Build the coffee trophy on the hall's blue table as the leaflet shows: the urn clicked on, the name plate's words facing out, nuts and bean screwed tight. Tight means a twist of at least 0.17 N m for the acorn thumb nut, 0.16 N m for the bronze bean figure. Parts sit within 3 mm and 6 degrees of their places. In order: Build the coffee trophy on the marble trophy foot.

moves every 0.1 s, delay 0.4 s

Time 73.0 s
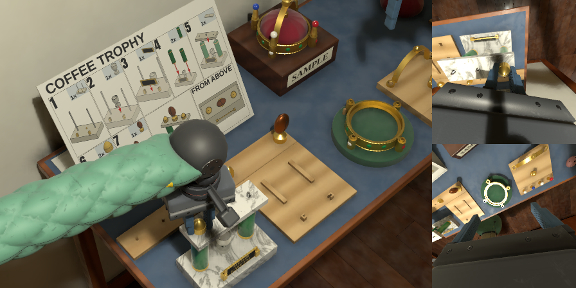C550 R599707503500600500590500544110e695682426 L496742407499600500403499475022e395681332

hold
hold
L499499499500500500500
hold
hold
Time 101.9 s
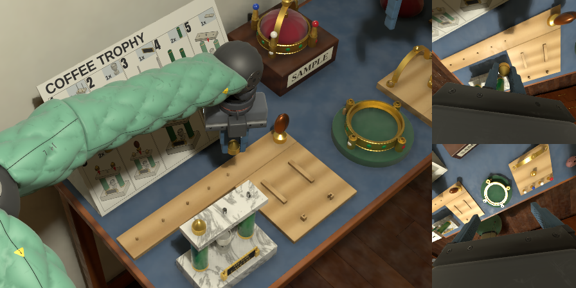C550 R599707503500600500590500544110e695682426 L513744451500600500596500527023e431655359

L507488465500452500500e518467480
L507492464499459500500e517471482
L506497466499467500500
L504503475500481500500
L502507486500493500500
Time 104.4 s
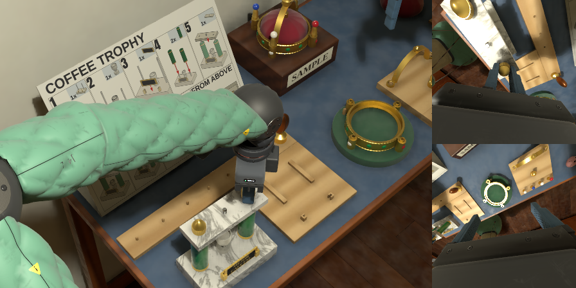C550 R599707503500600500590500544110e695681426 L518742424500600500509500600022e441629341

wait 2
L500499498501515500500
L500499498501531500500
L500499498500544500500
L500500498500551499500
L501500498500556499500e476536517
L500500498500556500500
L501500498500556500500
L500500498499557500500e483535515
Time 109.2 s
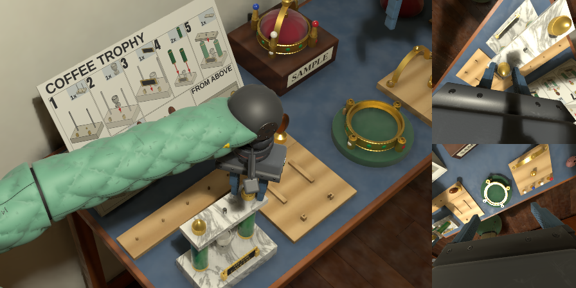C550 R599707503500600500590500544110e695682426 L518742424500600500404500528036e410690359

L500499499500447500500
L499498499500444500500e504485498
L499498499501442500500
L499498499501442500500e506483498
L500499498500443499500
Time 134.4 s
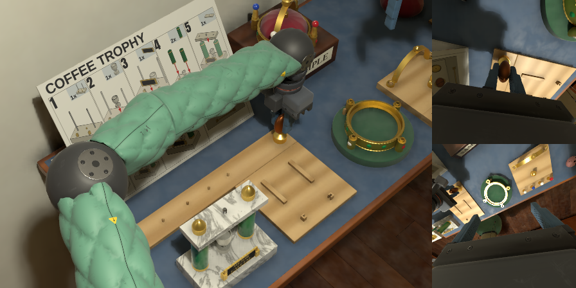C550 R599707503500600500590500544110e695681426 L539768487500600500566500425023e456689391

L481463458
L480463456
L481463455
L481463455499501500500
L480462454
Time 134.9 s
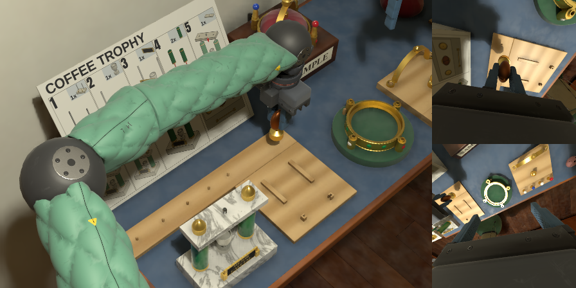C550 R599707503500600500590500544110e695681426 L534754475500600501565501424023e445678382

L480463454e475482471
L481464455e477483471
L480466454499501500500e477486470
L478468452e475489467
L478471451500501500500e474492466
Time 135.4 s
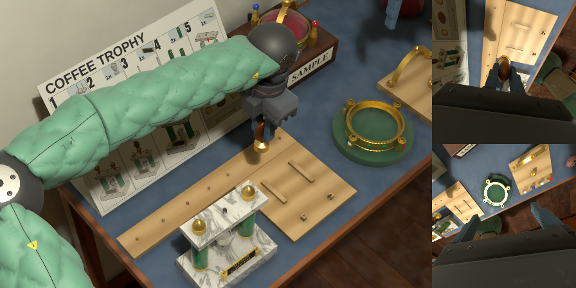C550 R599707503500600500590500544110e695681426 L525738455500600501564500423023e432669369

L479480452e475495468
L480490454e476500470
L483506462e480507479
L488519474499501500500e485512490
L494522486
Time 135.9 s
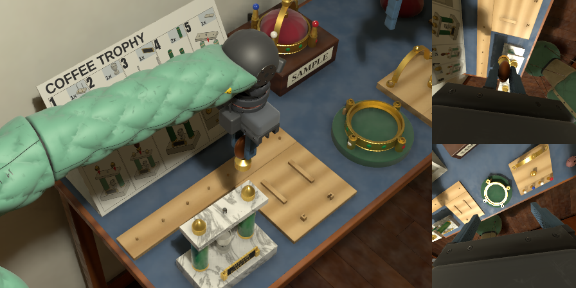C550 R599707502500600500590500544110e695681426 L514721429500600501563501423023e415659345

L498517494
L499508498
L500502498
hold
hold
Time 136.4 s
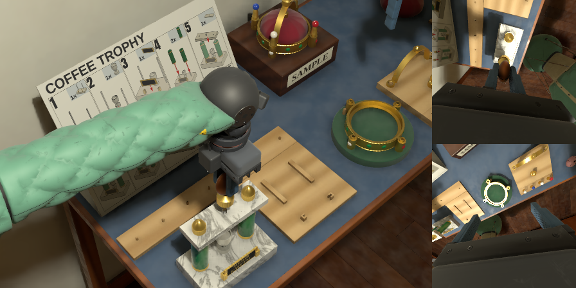C550 R599707503500600500590500544110e695681426 L507726415500600500562500422023e408661338

hold
L499499499
hold
hold
L500499498
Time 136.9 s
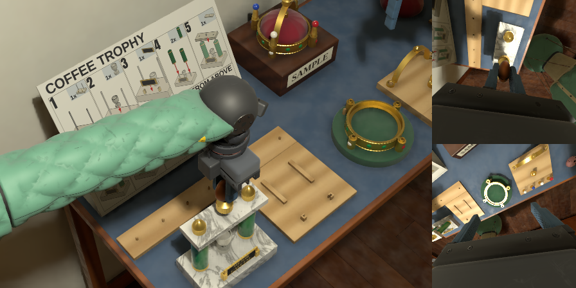C550 R599707503500600500590500544110e695681426 L507728415500600500563500422023e407662338

L500501498500499500500
L499503499
L499503499
L500503499
L500503498
L500503498
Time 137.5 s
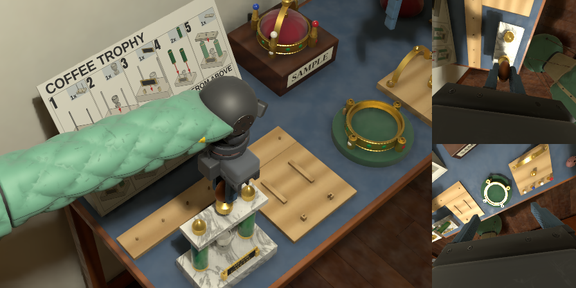C550 R599707503500600500590500544110e695681426 L507729415500600500563500422023e407663339

L499503498
L499502499
hold
L499498498
hold
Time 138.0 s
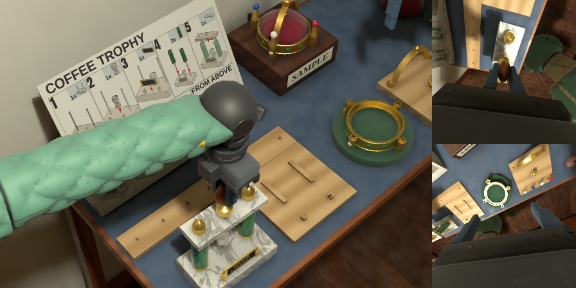C550 R599707503500600500590500544110e695681426 L507732415500600500563500422023e407664339

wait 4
L499499498500515500500
L499499499500531500500
L499499499500544500500e496521511
L499499499500551500500
L499499499500554500500e496523511
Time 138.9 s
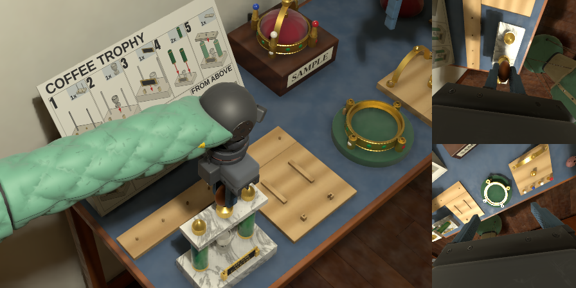C550 R599707503500600500590500544110e695681426 L507732415500600500563500423022e407664339

L499499499500556500500
L499499499500554500500e496523510
L499499499500555500500
L499499499500554500500e498522510
L500499499500555500500
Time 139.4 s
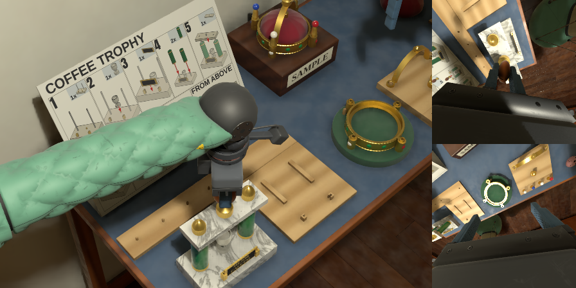C550 R599707503500600500590500544110e695681426 L507732415500600500483500401023e404675343

L500499499499554500500e499520510
L500499499499553500500
L500499499500548500500
L499499499500540500500e500515507
L499499499500523500500
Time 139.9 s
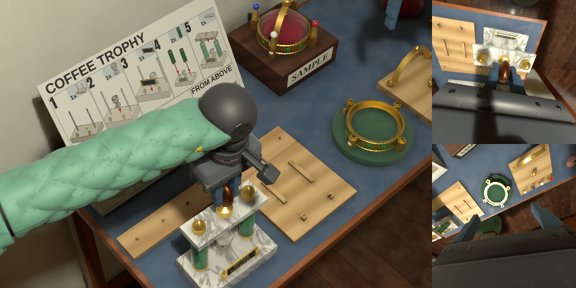C550 R599707503500600500590500544110e695682426 L507732415500600500413500450023e402683346

L500499499500509500500
hold
hold
L500500499500500500530
hold
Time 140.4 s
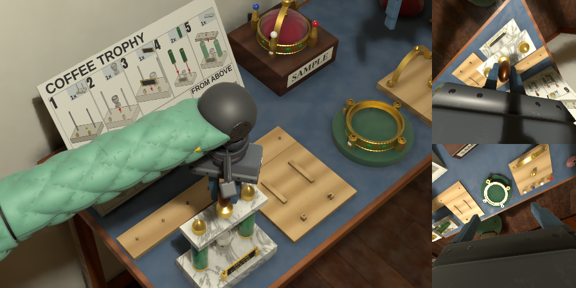C550 R599707503500600500590500544110e695681426 L507732415500600500403500523023e401690348

hold
hold
L499498498500497500500
L499498498500484500500
L499498498500469500500
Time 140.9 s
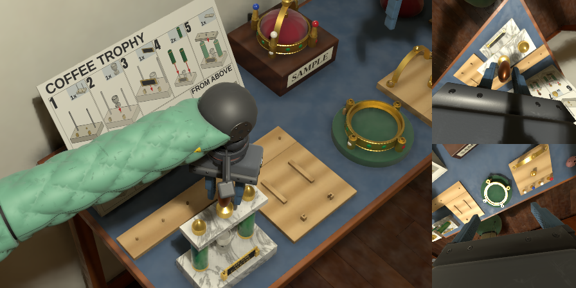C550 R599707503500600500590500544110e695682426 L507733416500600500403500524053e402690348

L500498498501455500500e502489498
L500499498501446500500
L500499499500443500500e504483497
L500499499500442499500
L499497499501442500500e505482496
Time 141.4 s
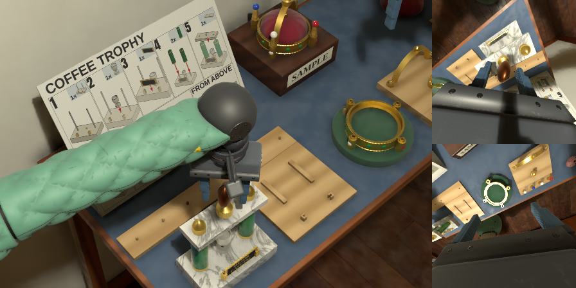C550 R599707503500600500590500544110e695681426 L507732415500600500400500494053e402687347

L499498498500442500500
L500498498500442500500e506481497
L500499499501442500500
L499498499501442500500e507480496
L499498499500441500500
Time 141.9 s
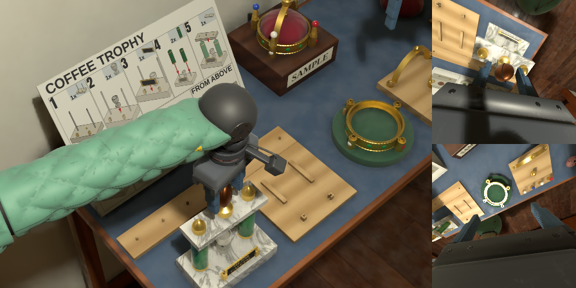C550 R599707503500600500590500544110e695682426 L507732415500600500453500412053e403677344

L500498499500442500500e509480497
L500499498501442500500
L500498498501442500500e510478495
L499498498500443500500
L499498499500441500500e513476496
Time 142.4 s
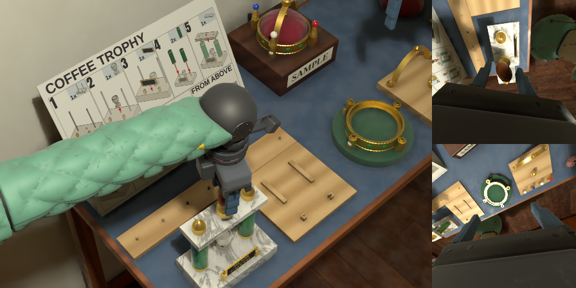C550 R599707503500600500590500544110e695682426 L507732415500600500552500415053e407665340

L499499499501441500500
L500498498501442500500e516475496
L500498498500443500500
L500498499500441500500e520474497
L499498499500443500500
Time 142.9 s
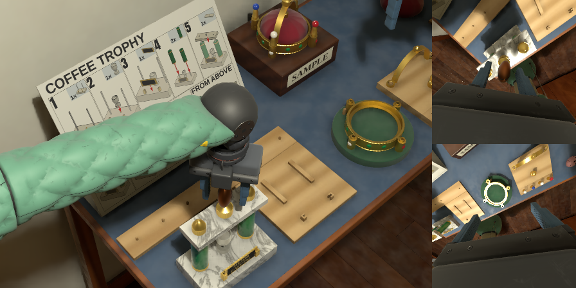C550 R599707503500600500590500544110e695681426 L507733415500600500600500502053e412652335

L499498498501450500500
L499498498501459500500e518481498
L500498498500476500500
L500498499
hold
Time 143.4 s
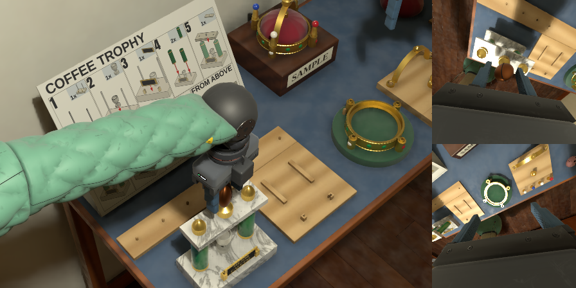C550 R599707503500600500590500544110e695681426 L507732415500600500550501586053e421638331

L499499499500500500460
L500499499500500500460
L500499498500500500460
L500499498500500500461
L500499498500503500500
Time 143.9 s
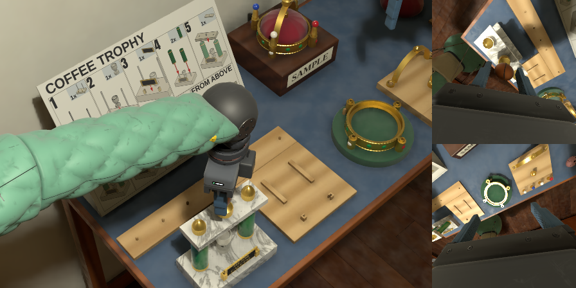C550 R599707503500600500590500544110e695681426 L507732415500600500524500597052e424634329

L500499498500516500500
L500499498500531500500
L500499498500545500500
L500499498500554500500e482531515
L500499498499559499500
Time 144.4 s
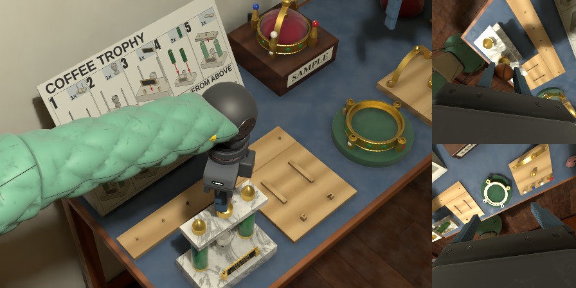C550 R599707503500600500590500544110e695681426 L507732415500600500527500596038e423636330

L500499498499559500500e484532516
L500499498500559500500
L500499498500558500500e487530514
L500499498500559500500
L499499498499558500500e490529514
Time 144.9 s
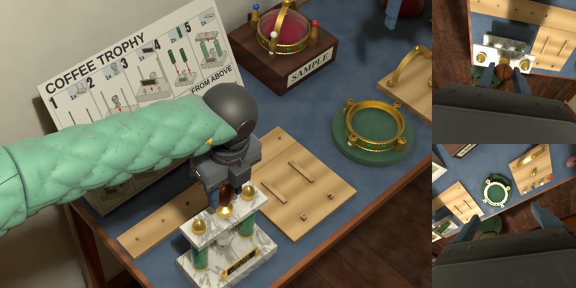C550 R599707503500600500590500544110e695682426 L507732415499600500586500551038e416646333

L499499498499558500500
L499499498500558500500e492527512
L499499498500559500500
L499499498500559500500e494527512
L499499498500559500500
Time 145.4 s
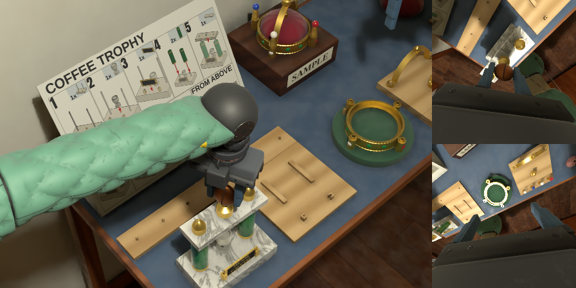C550 R599707503500600500590500544110e695681426 L507732415500600500583500444038e408663339

L499499498499558500500e495525511
L499499498499559500500
L499499498499558500500e497524511
L499499498499557500500
L499499498499558500500e499524512
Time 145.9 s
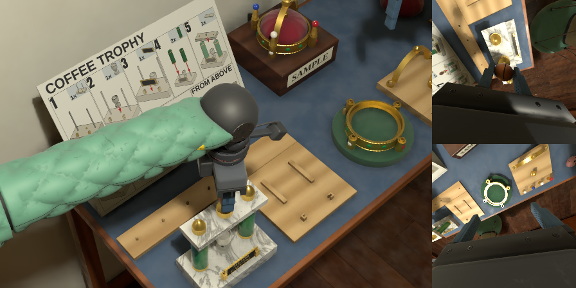C550 R599707503500600500590500544110e695682426 L508732415500600501493501400038e404675343

L499499499499559500500
L499499499499558501500e500520511
L499499499500551501500
L499499499500542501500
L499499499500525501500
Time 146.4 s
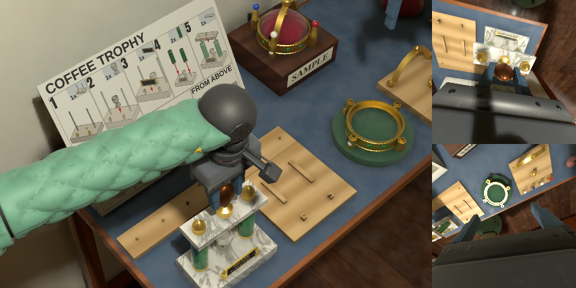C550 R599707503500600500590500544110e695682426 L507732415501600500416501446038e402684345

hold
hold
hold
L500499499500500501514
hold
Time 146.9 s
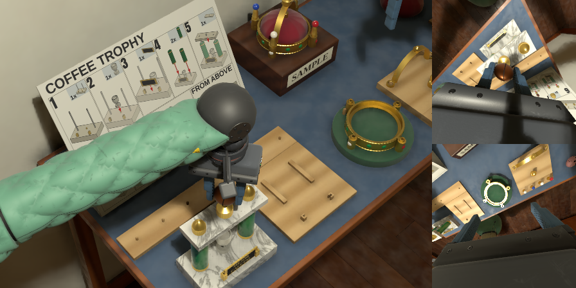C550 R599707503500600500590500544110e695681426 L507732415501600500403501522038e401691348

hold
hold
L499498498501491500500e501497500
L499498498501476500500
L499498498500461500500e502489498
L500499499500450500500
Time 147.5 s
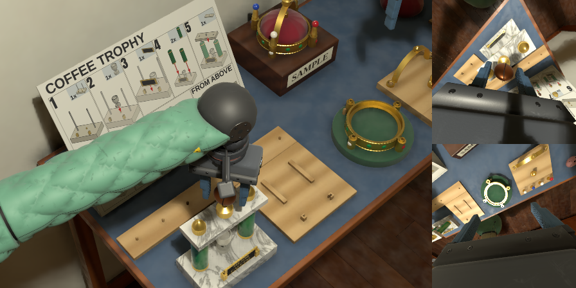C550 R599707503500600500590500544110e695681426 L507733415500600499403500524052e401691349

L500499499500444500500e503485497
L500499499501442500500
L500498499501443500500e504483496
L499498498501442500500
L499498498500441499500e505482496
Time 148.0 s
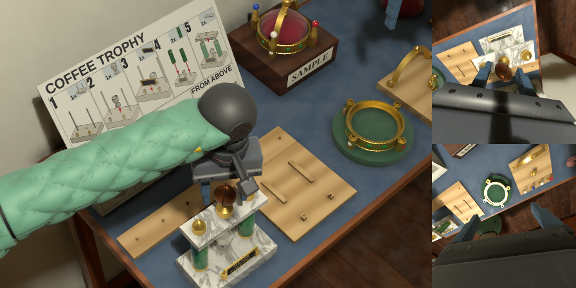C550 R599707503500600500590500544110e695681426 L507732415500600500403500475052e402686347

L499499498500442499500
L500498499501443500500e507481497
L500499499500442500500
L500498499500442500500e509479497
L499498499500441500500
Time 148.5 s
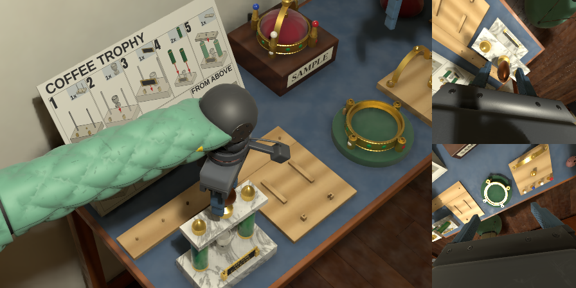C550 R599707503500600500590500544110e695681426 L507732415500600500482500402052e404674342

L500498498501441500500e510478496
L499499498501441500500
L500498498500442500500e512478496
L499498499500442500500
L500498499500441500500e516475497
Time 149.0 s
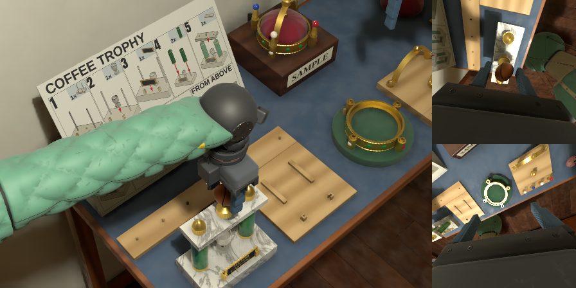C550 R599707503500600500590500544110e695681426 L507733415500600500568500427052e407664340

L500499499501442500500
L500498498500442500500
L499499498500441500500e520475496
L499498499500446500500
L500498499500453500500
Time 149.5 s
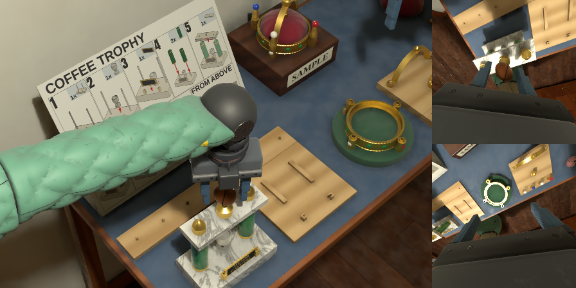C550 R599707503500600500590500544110e695681426 L507733415500600500595500532052e414649334

L499498499500466500500
L499499498500484500500
hold
hold
L500498499500500500460
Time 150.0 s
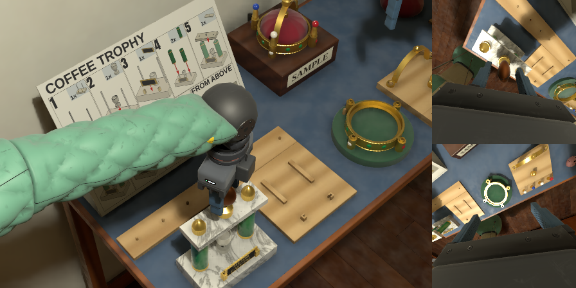C550 R599707503500600500590500544110e695682426 L507732415500600499531500595052e422637330

L500498499500500501460
L500498499501500500460
L500499498501500500462
L499499498
hold
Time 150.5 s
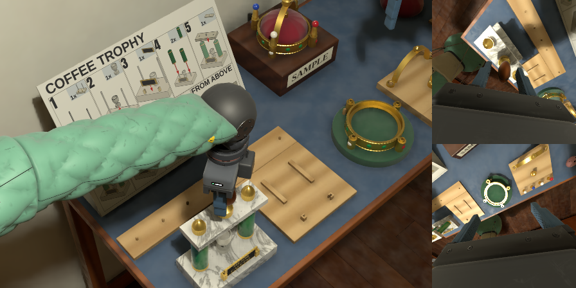C550 R599707503500600500590500544110e695682426 L507732415500600499523501597049e423636330

L499499498500509500500
L499499498500524500500e493514511
L499499498500539500500
L499499498500551500500
L499499498500556500500e482532515
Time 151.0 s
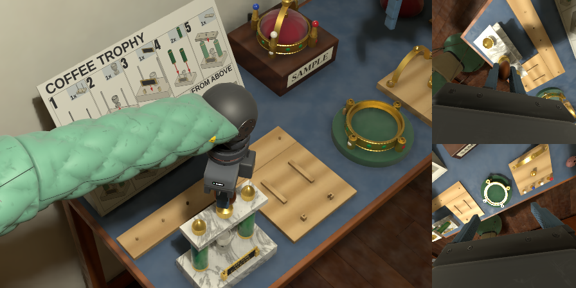C550 R599707503500600500590500544110e695682426 L507732415500600500523500597023e423636330

L500499498499559500500
L500499498499558500500
L500499498499559500500e487532516
L500499498500558500500
L500499498500558500500e490529513
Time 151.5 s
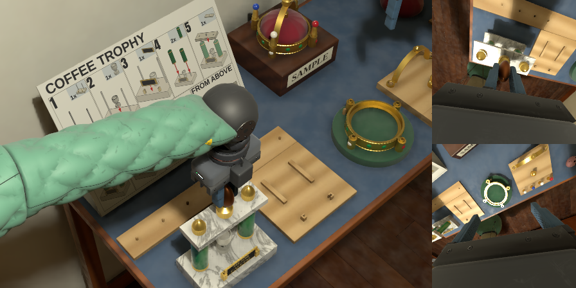C550 R599707503500600500590500544110e695681426 L507732415500600500580500560023e416646333

L499499498499559500500
L500499498499558500500e492527513
L500499498500558499500
L500499498500558499500e493527512
L500499498499559500500
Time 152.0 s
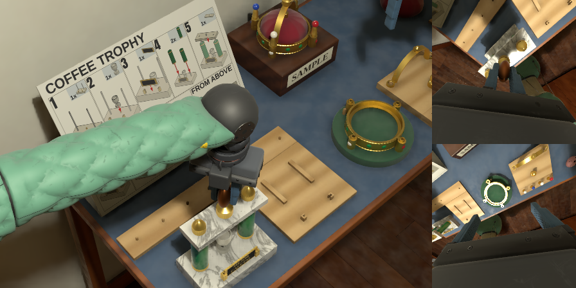C550 R599707503500600500590500544110e695682426 L507733415499600500592501461023e409660338

L500499498499558500500e496525512
L500499498499558500500
L500499498499559500500e497525511
L500499498499559500500
L500499498499558500500e498523511
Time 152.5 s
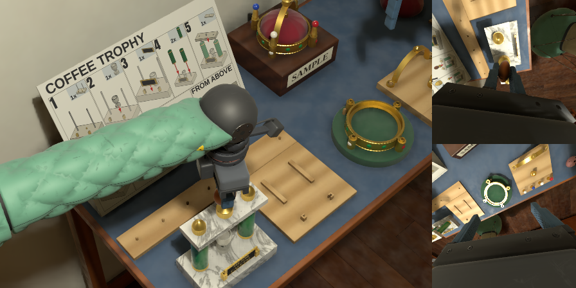C550 R599707503500600500590500544110e695681426 L507733415500600501514501401023e404672342

L500499498499557500500
L500499498499559500500e500522511
L500499498499555501500
L500499498499547501500
L500499498499533501500
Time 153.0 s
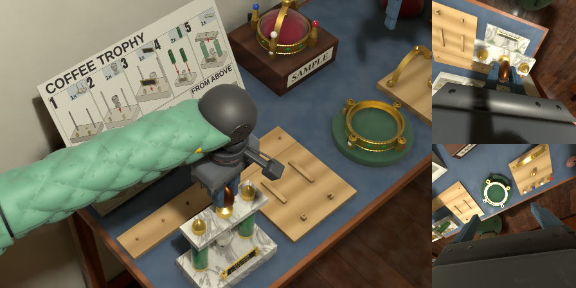C550 R599707503500600500590500544110e695682426 L507733415500600501422501438023e402683345

L500499498500517500500e502506505
L499499498500505500500
hold
hold
L500499498500500500530
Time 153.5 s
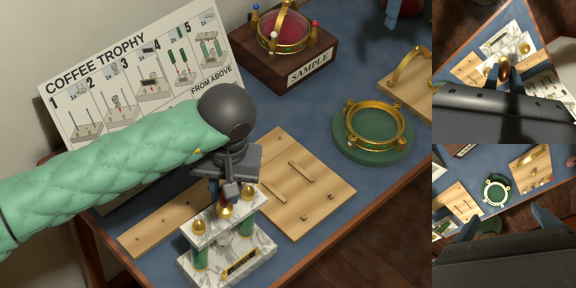C550 R599707503500600500590500544110e695682426 L507733415500600500402500519023e401691348

hold
hold
hold
hold
hold
